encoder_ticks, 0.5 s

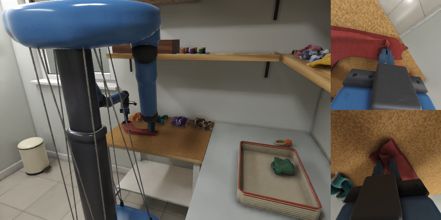R joints -23 13 79 0 -92 132, 482 -47 806, 0 0 -100, -94 34 0, 22. L joints 0 23 64 0 -88 131, 572 220 809, -1 0 -100, 75 66 0, 2. Torso joints 737. Base. Camera -753 -609 1460, 88 32 -35, 34 -94 -2
1790,2196,2945,2050,1003,3553,22,2053,2313,2780,2047,1047,3539,2,737,0,0,2048

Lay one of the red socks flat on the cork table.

1803,2216,2919,2050,1008,3540,22,2053,2313,2779,2047,1048,3540,0,737,0,0,2048
